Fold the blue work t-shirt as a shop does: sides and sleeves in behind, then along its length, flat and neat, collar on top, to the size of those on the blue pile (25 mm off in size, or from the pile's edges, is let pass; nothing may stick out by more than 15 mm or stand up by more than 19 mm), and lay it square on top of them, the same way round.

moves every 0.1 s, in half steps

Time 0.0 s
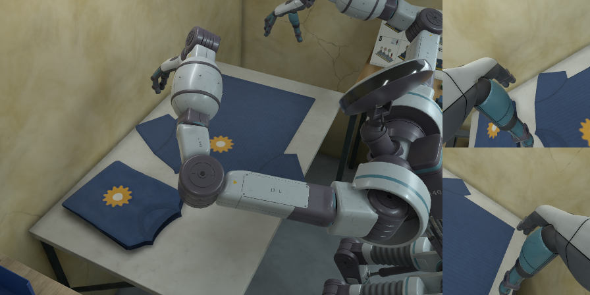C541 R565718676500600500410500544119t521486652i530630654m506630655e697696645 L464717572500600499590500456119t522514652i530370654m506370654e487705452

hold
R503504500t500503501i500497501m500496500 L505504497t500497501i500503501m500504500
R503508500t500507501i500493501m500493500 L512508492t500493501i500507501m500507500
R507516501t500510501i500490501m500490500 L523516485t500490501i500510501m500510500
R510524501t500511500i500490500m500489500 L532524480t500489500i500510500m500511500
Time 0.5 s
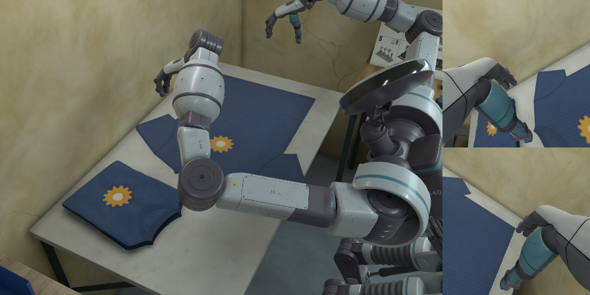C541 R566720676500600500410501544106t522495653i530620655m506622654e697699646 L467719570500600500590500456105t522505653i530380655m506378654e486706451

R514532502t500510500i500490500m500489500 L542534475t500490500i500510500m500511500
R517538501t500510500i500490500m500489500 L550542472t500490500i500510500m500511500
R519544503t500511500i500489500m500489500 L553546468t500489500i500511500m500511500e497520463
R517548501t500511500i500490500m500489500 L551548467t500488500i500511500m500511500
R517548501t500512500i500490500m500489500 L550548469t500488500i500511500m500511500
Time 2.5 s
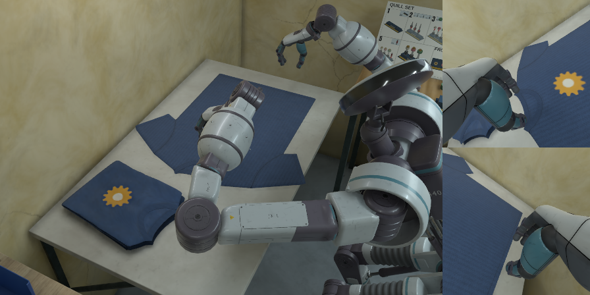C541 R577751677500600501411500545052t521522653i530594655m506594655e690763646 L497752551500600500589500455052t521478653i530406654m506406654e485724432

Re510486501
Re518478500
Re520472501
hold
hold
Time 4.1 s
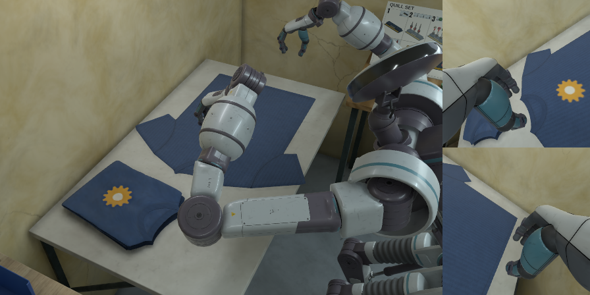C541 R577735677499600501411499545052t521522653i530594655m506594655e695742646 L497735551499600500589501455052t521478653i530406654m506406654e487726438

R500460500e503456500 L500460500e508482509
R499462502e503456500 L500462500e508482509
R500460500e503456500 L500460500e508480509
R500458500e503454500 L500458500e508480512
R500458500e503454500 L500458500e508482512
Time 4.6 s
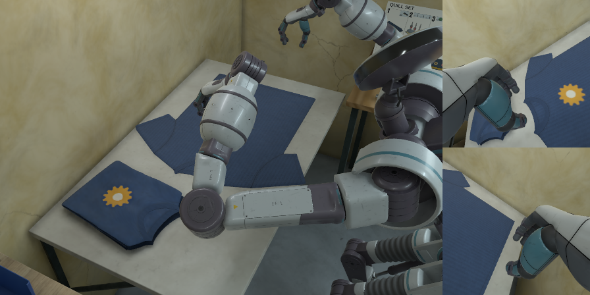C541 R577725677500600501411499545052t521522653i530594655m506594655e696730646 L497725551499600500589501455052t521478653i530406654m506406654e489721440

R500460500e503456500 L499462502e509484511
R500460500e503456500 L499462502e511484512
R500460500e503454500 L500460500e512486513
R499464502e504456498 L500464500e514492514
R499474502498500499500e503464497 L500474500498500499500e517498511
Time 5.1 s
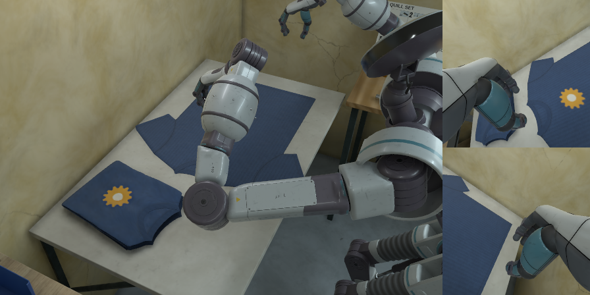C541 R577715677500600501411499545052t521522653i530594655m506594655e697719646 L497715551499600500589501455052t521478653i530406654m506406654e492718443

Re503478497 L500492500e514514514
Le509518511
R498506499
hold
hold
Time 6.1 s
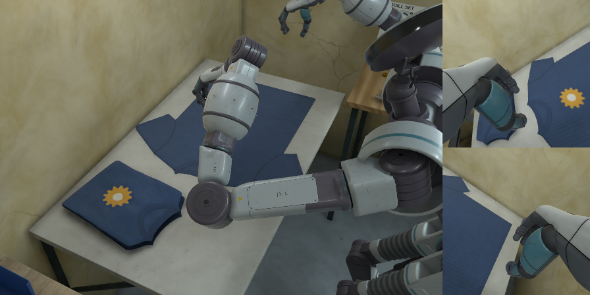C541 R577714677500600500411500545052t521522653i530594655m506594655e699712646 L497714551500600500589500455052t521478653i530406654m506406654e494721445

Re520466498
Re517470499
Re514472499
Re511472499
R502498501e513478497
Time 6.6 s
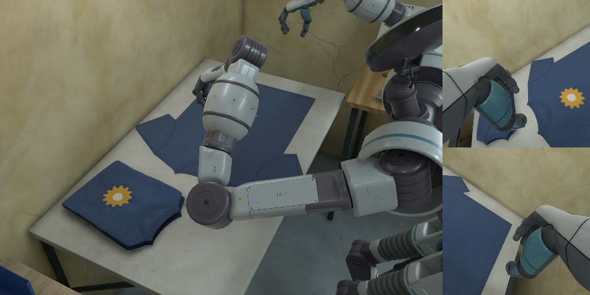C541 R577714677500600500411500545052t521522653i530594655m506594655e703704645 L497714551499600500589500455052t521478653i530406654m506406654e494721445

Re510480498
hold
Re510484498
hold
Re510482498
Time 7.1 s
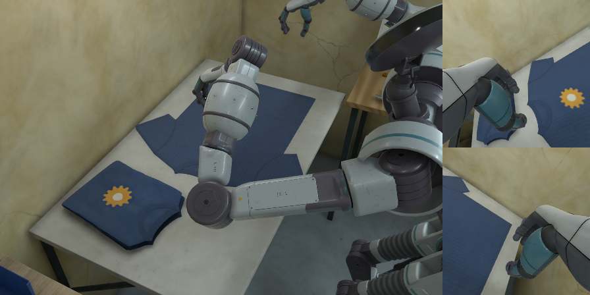C541 R577714677500600500411500545052t521522653i530594655m506594655e705700645 L497714551499600500589500455052t521478653i530406654m506406654e494720445

hold
hold
hold
hold
R500508500 L501508498e498498493
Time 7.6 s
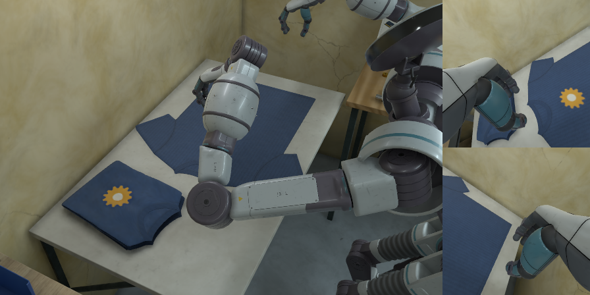C541 R577714677500600500411500545052t521522653i530594655m506594655e706699645 L497714551499600500589500455052t521478653i530406654m506406654e494720445

R501518498 L505518497e497494482
R503530500 L509530495e496488471
R503538500 L512536495e495480462
R506552500 L515550492e495474454
R506560500 L518558491501500498500e494468451
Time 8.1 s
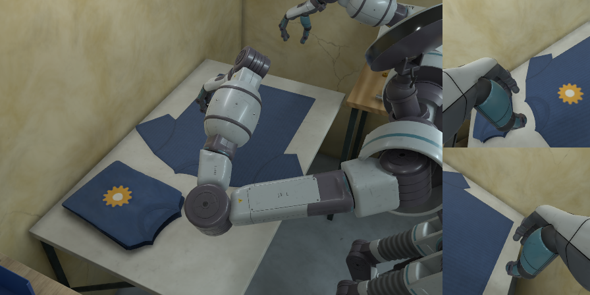C541 R578723677500600500411500545052t521522653i530594655m506594655e707703644 L500724550499600499589500455052t521478653i530406654m506406654e493717438

R506562500 L518562491e494464451
R506564500 L516562490e499480460
R506564500 L518562491e503506471
R504564501 L518564491
R504564501 L516564493
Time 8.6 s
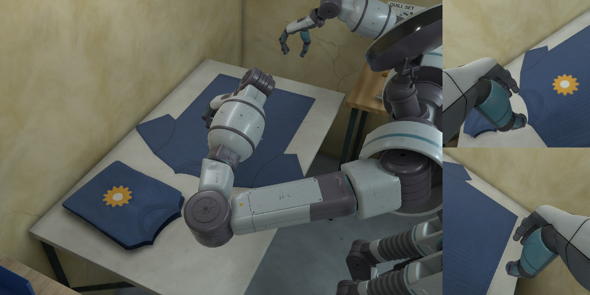C541 R579739677500600500411500545052t521522653i530594655m506594655e710712641 L504739548500600500589500455052t521478653i530406654m506406654e493715429

R504564498e512520489 L515564492
R506564500 L513564490
R504562498 L515564492
R504564501500502500500 L514564493
R504566498 L514564493e511530483
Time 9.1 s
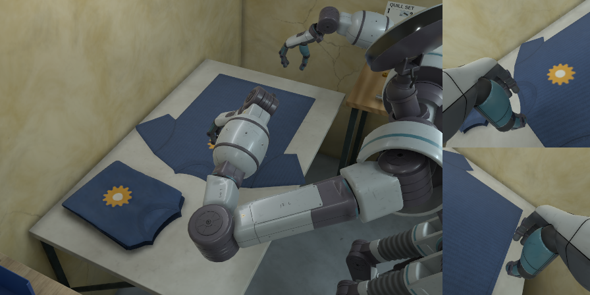C541 R580756677500600500411500546052t521522653i530594655m506594655e713717638 L508755546500600500589500455052t521478653i530406654m506406654e496724426

R503564500 L512564495e510526485
R504564498 L512564495
R504564501 L514566493
R504566501 L511564493
R503564500 L511564493e513528485
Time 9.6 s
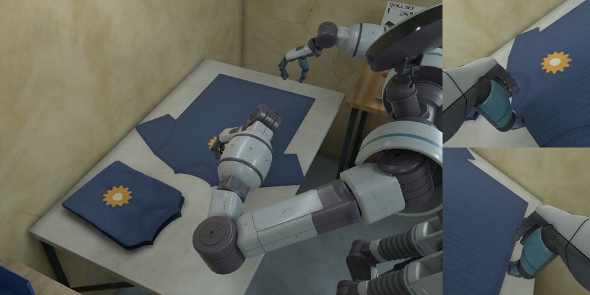C541 R581772677500600500411500546052t521522653i530594655m506594655e715721636 L511772544500600500589500455052t521478653i530406654m506406654e499732423

R503564500 L509564495
R501556498 L509558495
R503548500 L508550496
R500536500e501504498 L504536498
R500526500e503498500 L503526500
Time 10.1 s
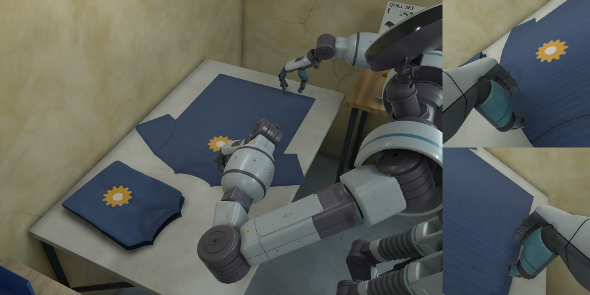C541 R582784677500600500411500546052t521522653i530594655m506594655e715724635 L513784543500600500589500455052t521478653i530406654m506406654e502738420

R500514500 L501514498
hold
hold
hold
R500502500 L500502500
R498510499 L500510500
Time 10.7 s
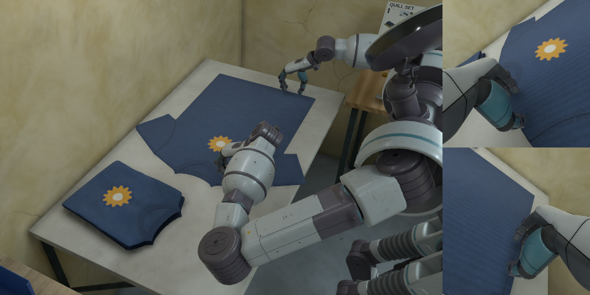C541 R582785677500600500411500546052t521522653i530594655m506594655e715723635 L513785543500600500589500455052t521478653i530406654m506406654e502739420

R497516497 L502516501
R495518496 L500516503
R495514496 L500512503
R497510497 L500510500
R500508500 L500508500
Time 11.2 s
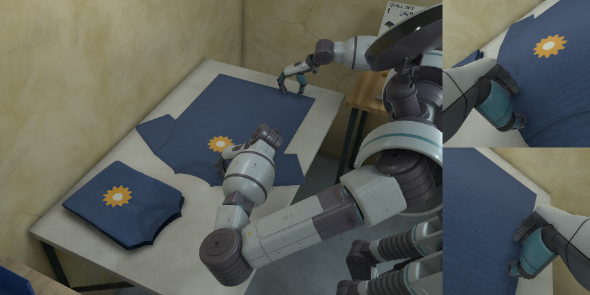C541 R581789676500600500411500546052t521522653i530594655m506594655e714723635 L513789543500600500589500455052t521478653i530406654m506406654e503741420

R500508500 L500506500
R500508500 L500506500
R500506500 L500508500
R500506500 L500508500
R500506500 L500508500
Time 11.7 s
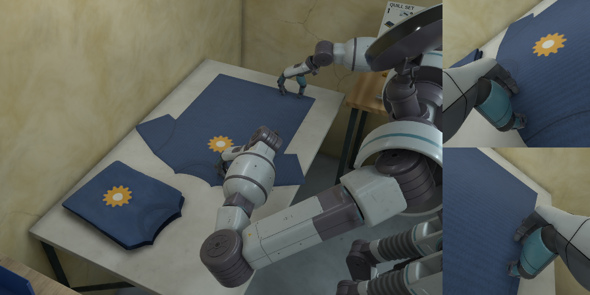C541 R581791676500600500411500546052t521522653i530594655m506594655e714724635 L513790543500600500589500455052t521478653i530406654m506406654e504742420

R500508500 L500506500
R500508500 L500506500
R500508500 L500506500
L500508500
R500508500i500501500
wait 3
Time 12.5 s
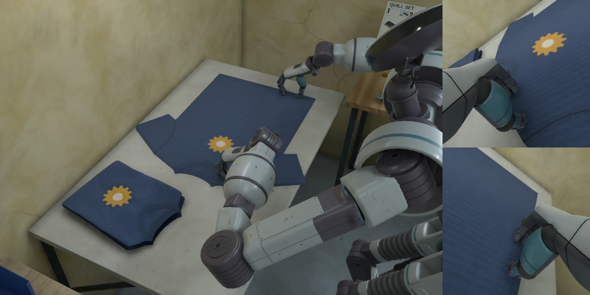C541 R581791676500600501411500546052t521522653i530594655m506594655e714724635 L513791543500600500589500455052t521478653i530406654m506406654e504742419

Li500501500
Rt501500501m500501500 Li500501501
hold
Ri501502500 Lm499500501
Rt501500500 Lt501501500i501500500
Rt501503500i500498500m500499500 Lt501499500i500503500m500501500
Rt501506500i500495500m500495500 Lt500495500i500506500m500505500
L500506500m500506500
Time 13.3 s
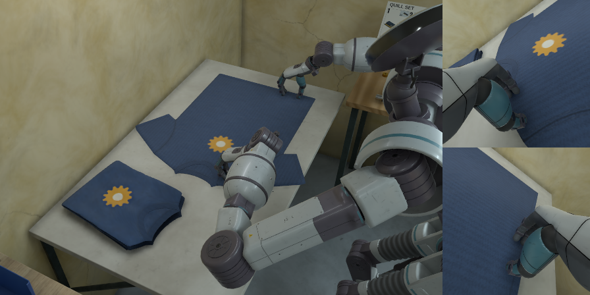C541 R581791676500600500411500546047t521524654i530592655m506592654e714724636 L513791543500600501589501455047t521477653i530409655m506409655e504743419

Rt500506500i500495500m500495500 Li500507499
R500506500t500505500i500495500m500495500 Lt500496500i500507500m500506500
Rt500506500i500495500m500495500 Lt500496500i500506500m500506500
R502508501t500506500i500495500m500495500 Li500505500m500505500
Rt500506499i500495500m500495500 Lt500496500i500507500m500506500
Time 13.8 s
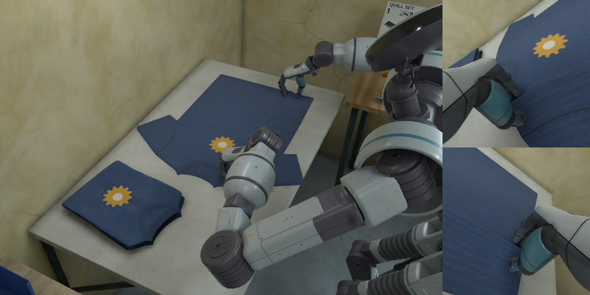C541 R581791676500600500411500546034t521530654i530585655m506585654e714724636 L513791543500600500589500455034t521472653i530417655m506417655e504743419

Rt500506499i500494500m500495500 Lt500495500i500507500m500506500
Rt500506500i500494500m500495500 Li500506500m500506500
Rt500504500i500494500m500495500 L498508499t500495500i500507500m500506500
R500508500t500504500i500494500m500495500 Lt500495500i500507500m500506500
Rt500505500i500494500m500495500 Lt500495500i500507500m500506500
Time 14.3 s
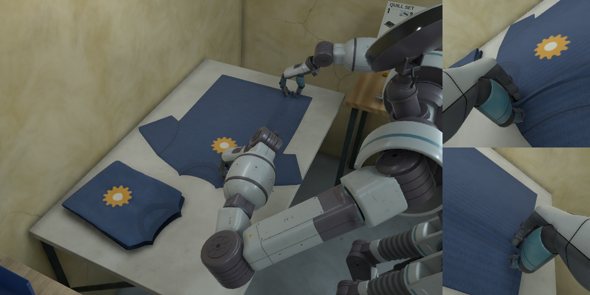C541 R581791676500600500411500546022t521536654i530578655m506578655e714724635 L513791543500600501589501455021t522467653i530426655m506425655e504742419

Rt500505500i500494500m500495500 L500508500t500494500i500508500m500506500
Rt500506500i500493500m500495500 L500506500t500494500i500508500m500506500
Rt500506500i500493500m500495500 Lt500494500i500508499m500506500
Rt500507500i500493500m500495500 L500508500t499494499i500508498m500506499
Rt500507499i500492499m500495500 Lt499493499m500507499
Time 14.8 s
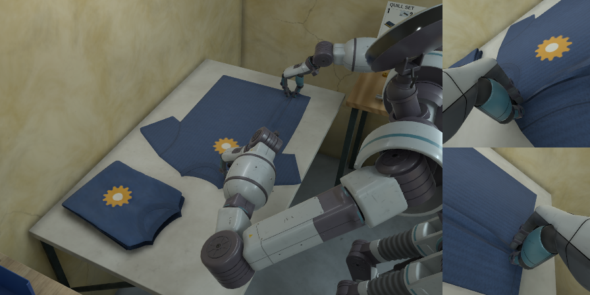C541 R581791676500600500411500546006t521543654i530568656m506570655e714724635 L513791543500600500589500455004t522460654i530436655m506435655e504743419

R502508501t500508499i500492499m500494500 Lt499493500
Rt500507499i500493498m500494499 Lt501488497i500508497m501503498
Rt500502500m500494500 Lt502476492i499517493m501507496
R500508500t500503499i499496499m500499499 Lt503467487i498523490m501511494
Rt501514496i499490497m500496498 L499506502
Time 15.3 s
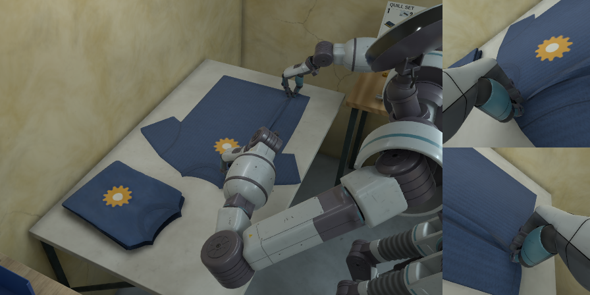C541 R581791676500600500411500546000t521545654i530564655m506565655e714724635 L513791543500600500589500455000t522458654i531437655m506438654e504742419

Rt502525491i498483494m500493496
Rt504533486i498478490m501490494
Rm501490495
R502508501
hold
Lt503467487
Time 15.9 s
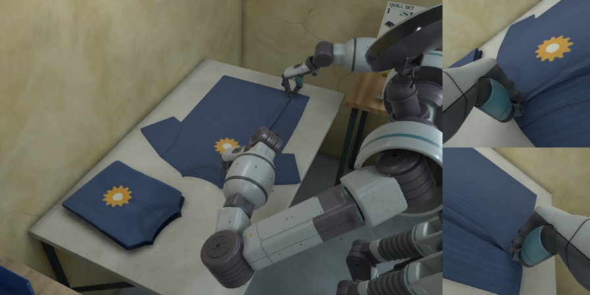C541 R581791676500600500411500546000t521549653i531558653m506563653e714724635 L513791543500600500589500455000t522458654i531438655m505438654e504743419

hold
R502508501
hold
Ri497484492
hold
hold
R502510501 L500508500
hold
R502508501
hold
L500506500
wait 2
R502504501500500500500 L500502500
R502496501 L500494500
R500488503 L498484499
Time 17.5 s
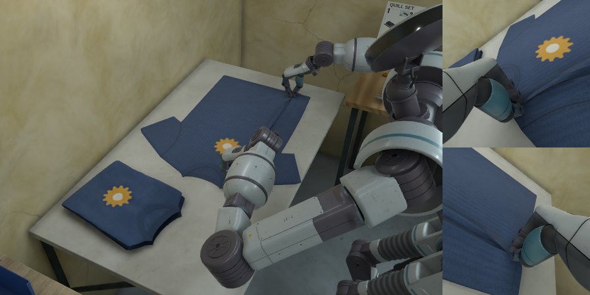C541 R581791676500600500411500546000t520549653i530558654m506563653e714724635 L513790543500600500589500455000t522458654i531438655m505438654e504743419

R500476503500500503500 L498476499502502501500
R500466500 L500466500
R501462498 L503462500502500504500
R500458500502500501500 L502458501e489480507
R500460503503500503500 L500460500500500503500
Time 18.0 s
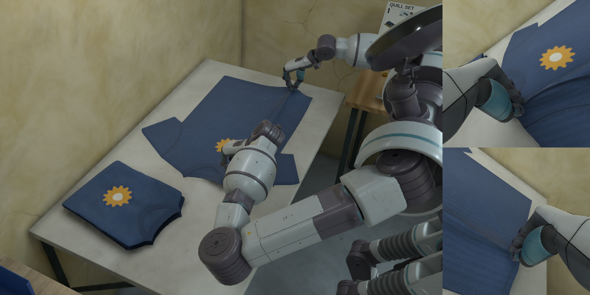C541 R581782676498600501411498546000t520549653i530558654m506563653e716724634 L513781543498600502589503455000t522458654i531438655m505438654e503740420

R502460501 L498458499500500503500
R502458501500500503500 L501460498500500503500
R500456500500500503500 L500458500500500503500
R500458500500500503500 L500458500
R500460500502500501500 L500458500500500503500e487478503
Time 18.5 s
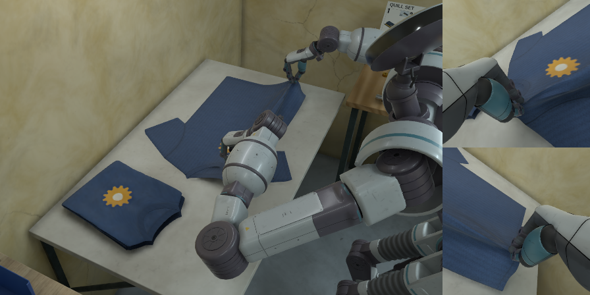C541 R581771676495600502411495546000t520549653i530558654m506563653e717725633 L513771543496600502589505455000t522458654i531438655m505438654e501735421

R499460502503500503500 L501458498502500504500e489476504
R500460500 L501458498
R502458501500500503500 L501460498500500503500
R502464501500500503500 L500464500
R500470503 L500470500
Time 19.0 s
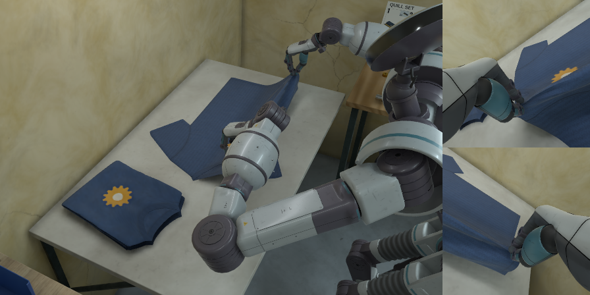C541 R581762676493600503411492546000t520549653i530558654m506563653e717725633 L513762543493600503589507454000t522458654i531438655m505438654e498731423

R500478500502500501500 L500476500502500501500
R500482500 L498484499
R500490500 L498492499
hold
hold
hold
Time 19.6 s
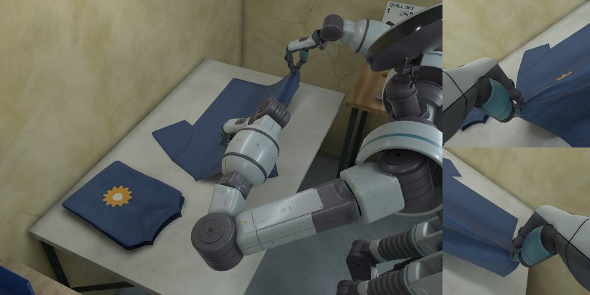C541 R580759677493600504411492546000t520549653i530558654m506563653e717725633 L513758543493600504589508455000t522458654i531438655m505438654e498729423

hold
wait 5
R501494498 L501494498
R501486498 L501486498
R503474500500500503500 L504474498500500503500e493482505
R503466500 L504466498e491478508
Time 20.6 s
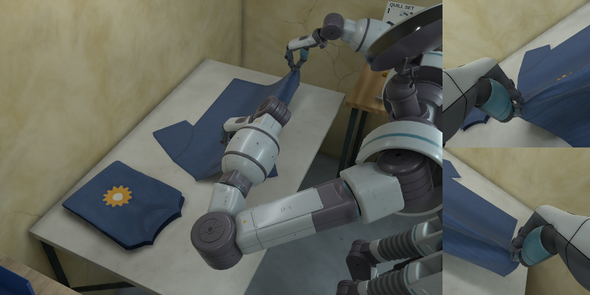C541 R581756676492600504411491545000t520549653i530558654m506563653e717725633 L513756543492600504589509455000t522458654i531438655m505438654e497728424

R506458500502500504500 L507456498502500504500e491476508
R505452497 L505452497
R505448497503500503500 L505448497502502504500
R504448498503500503500 L505448497
R506450500 L505448497500500503500
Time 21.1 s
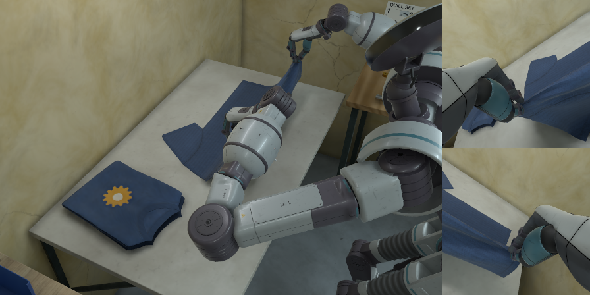C541 R582746676490599505412488545000t520549653i530558654m506563653e717726633 L514746542489599505588512454000t522458654i531438655m505438654e495723425

R504448498500500503500 L506448500502500504500e490468512
R504448498500500503500 L506448500e486448507
R505448497502500504500 L504448498500500503500e483430501
R506448500 L505446497500500503500e484420500
R504450498502500504500 L505448497502500504500e487418494
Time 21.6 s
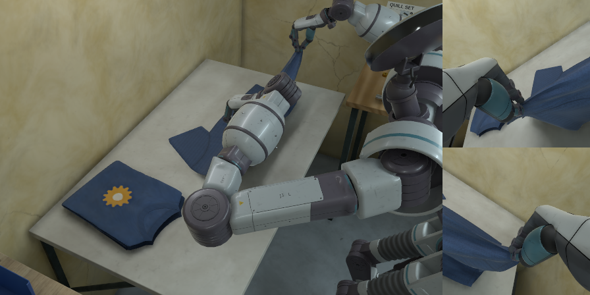C541 R583732676487599507412485545000t520549653i530558654m506563653e716724634 L516731542486599506588515454000t522458654i531438655m505439654e492709427

R504448498 L505446497e491416495
R505450497500500503500 L504448498502500501500e494420495
R504446498503500503500 L504448498502500501500e497434497
R503448500503500503500 L504448498502500504500e498436496
R503448500502500504500 L504446498e500434494
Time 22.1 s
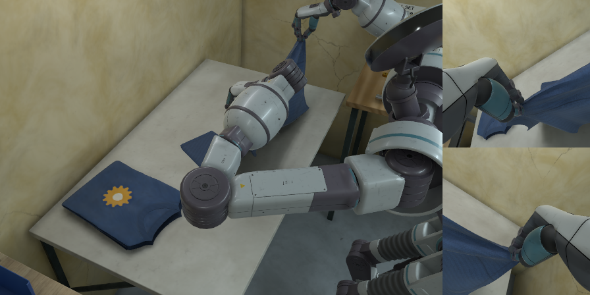C541 R583718675484598509413482545000t520549653i530558654m506563653e714721636 L517718541484598508587518455000t522458654i531438655m505439654e491691426

R504448498 L505446497e501436493
R504448498500500503500 L505448497502500501500e505438494
R504446498503500503500 L504448498502500504500e506434492
R504448498503500503500 L503448497502500504500e508440494
R504450498502500504500 L504448498502500504500e505454497
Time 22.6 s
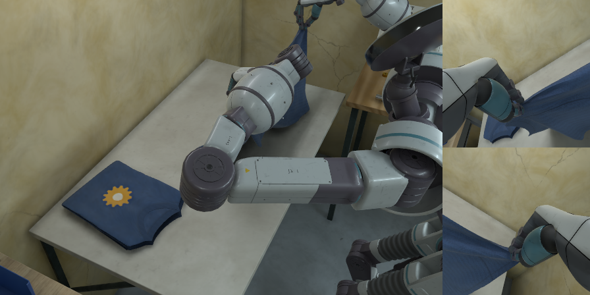C541 R584705675481598510413479545000t520549653i530558654m506563653e713717638 L517705541481598509587521455000t522458654i531438655m505439654e492675425

R503450500e498492506 L504448498e506464500
R501448498500500503500e494476510 L504448498503500503500e509452495
R501446498502500501500e494470510 L504446498e516438487
R503450497502500501500e495472509 L504448495502500504500e516444490
R504446498502500504500 L504444498e509458495
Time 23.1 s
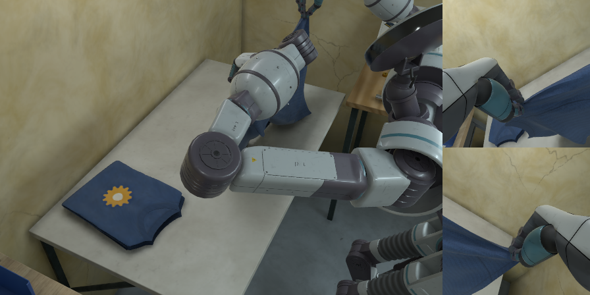C541 R585692675478597511414476544000t520549653i530558654m506563653e711712640 L518692540478597511586524456000t522458654i531438655m505439654e495662423

R503448500502500504500 L504448498500500503500e507470501
R503448500503500503500 L503448500500500503500e507472504
R501448498503500503500 L501448498502500504500e508472499
R503450497 L503450497e516456490
R504448498502500504500 L503446497503500503500e523442482
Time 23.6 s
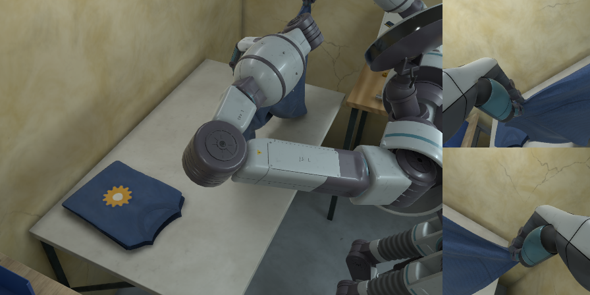C541 R585680674476596512414473544000t520549653i530558653m506563653e709705643 L519680540476596512585527456000t522458654i531438655m505439654e497654423

R504446498502500504500 L505446497502500504500e522446487
R503448500502500504500 L506448500502500504500e514464496
R500454500 L503456500e510476498
R499462502502500501500 L500462500503500503500
R500472500502500501500 L500472497
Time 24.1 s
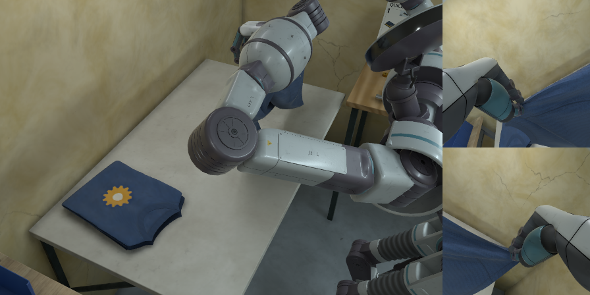C541 R585668674474596513415470544000t520549653i530558653m506563653e707699644 L519668540473595513585530456000t522458654i531438655m505439654e501645421

R501480498 L501478498
R503488500 L501488498
hold
hold
hold
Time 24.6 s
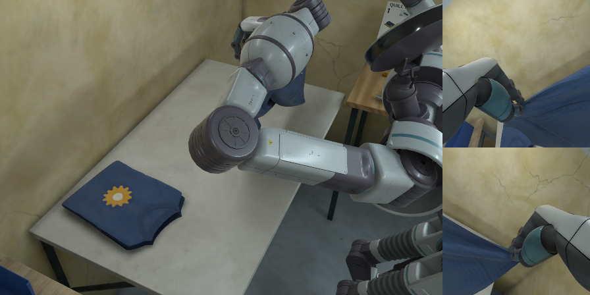C541 R586665674473595514415470543000t520549653i530558653m506563653e707697644 L520665540473595514585531456000t522458654i531438655m505439654e501644421

hold
hold
hold
hold
hold
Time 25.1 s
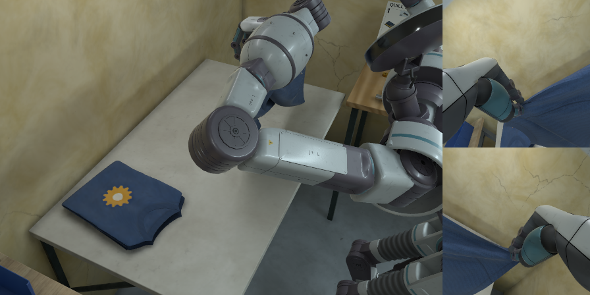C541 R586665674473595514415470543000t520549653i530558653m506563653e707697644 L520665540473595514585531456000t522458654i531438655m505439654e501644421

hold
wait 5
B498500500
B491500500
B478500500
B464500501
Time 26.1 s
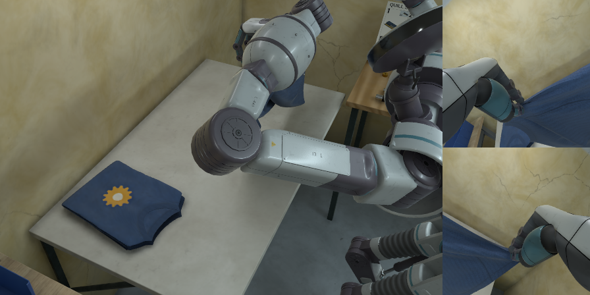C541 R589666673474596513415470544000t520549653i530558654m506563653e710697643 L522666538474595514585530456000t522458654i531438655m505439654e504644419

R514494493500500503500 B451500501
R515492492 B442500501
B435500500
B432500500
B431500501
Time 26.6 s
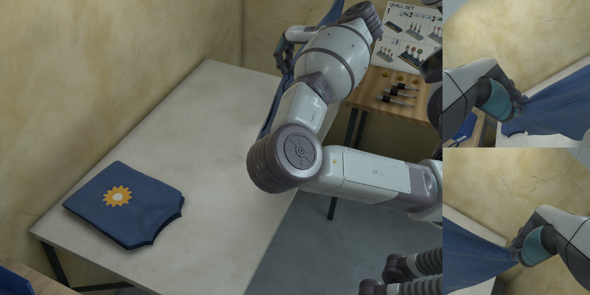C541 R614665660472595514415469543000t520549653i530558654m506563653e735698630 L548665525473595514585531456000t522458654i531438655m505439654e530644407

B433500501
B438500501
B446500500
B456500501
B468500501
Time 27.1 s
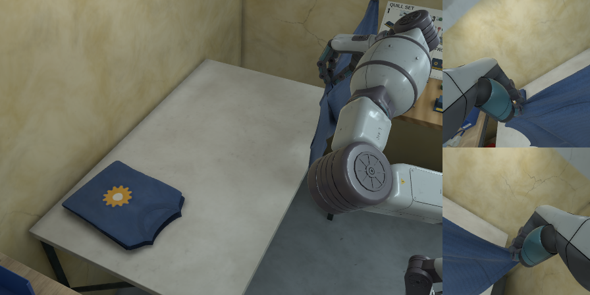C541 R643664645472595514415469543000t520549653i530558653m506563653e762698617 L577664511472595514585531457000t522458654i531438655m505439654e557644393

L491504505 B482500500
hold
hold
hold
hold
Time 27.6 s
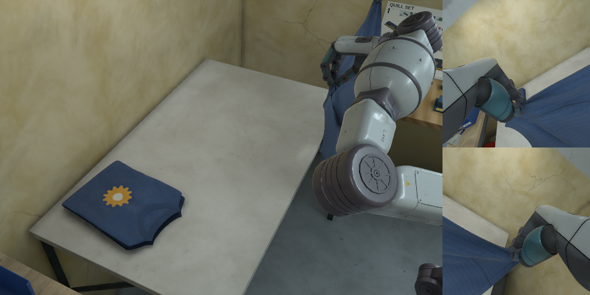C541 R644665645472595513415469543000t520549653i530558653m506563653e766698616 L578665511473595514585530457000t522458654i531438655m505439654e561644391

hold
hold
hold
hold
hold
